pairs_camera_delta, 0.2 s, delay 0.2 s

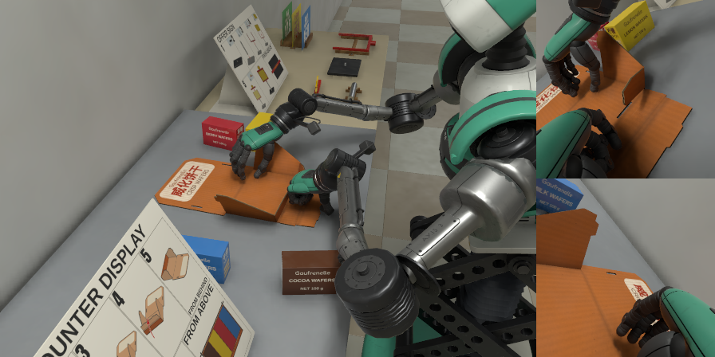R -45 -12 1216, -24 87 43, -87 1 -50, 26, tips 15 27 124, 21 68 125, 4 69 125, -12 68 121, -28 71 109. L 103 64 1142, 8 73 68, 70 44 -56, 30, tips 18 -15 107, 16 -77 108, 6 -44 74, -10 -41 66, -21 -39 60. Base. Camera 683, -1 -83 -55

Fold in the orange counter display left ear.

R: position x=+0 y=+16 z=+10 rotation rx=-0.1 ry=+0.2 rz=-0.4 grip=+15 thumb thumb_x=+1 thumb_y=-15 thumb_z=+2 index index_x=+0 index_y=+0 index_z=+0 middle middle_x=+0 middle_y=+0 middle_z=+0 little little_x=+0 little_y=+0 little_z=+0 | L: position x=-9 y=-3 z=-5 rotation rx=-10.9 ry=+6.6 rz=-8.3 grip=-2 thumb thumb_x=-3 thumb_y=-2 thumb_z=-1 index index_x=+0 index_y=+0 index_z=+0 middle middle_x=+0 middle_y=+0 middle_z=+0 ring ring_x=+0 ring_y=+0 ring_z=+0 little little_x=+0 little_y=+0 little_z=+0 | base forward=+0 left=+0 turn_left=+0.0
